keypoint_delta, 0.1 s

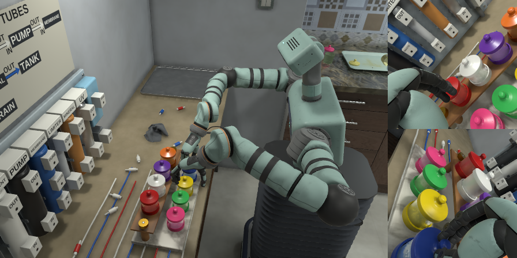R -20 771 846, -9 100 -1, -65 -6 -75, 6, tips 13 26 104, 21 44 105, 7 43 106. L -11 664 649, 0 100 0, 97 0 -23, 64, tips 13 -1 105, 20 -77 105, 5 -78 105. Base. Camera 1727, 0 59 81, 100 0 0

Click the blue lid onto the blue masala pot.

R500511500497500496504501505t501516495i497492497m497491495 L499500500505501499496501501t500500500i500500500m500500500 B500500500
